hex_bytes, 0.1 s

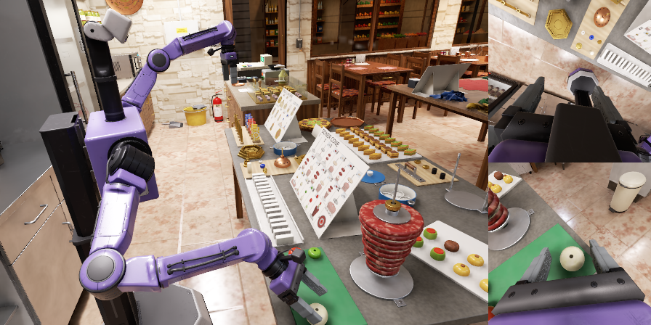R 142 626 515, 71 64 -29, -38 0 -93, 74. L -81 236 1466, 0 100 0, 39 0 -92, 94. Base. Camera 693, -2 42 91, 100 6 0

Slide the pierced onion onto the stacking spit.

7B0802844800800800369800800800800800800000800800800
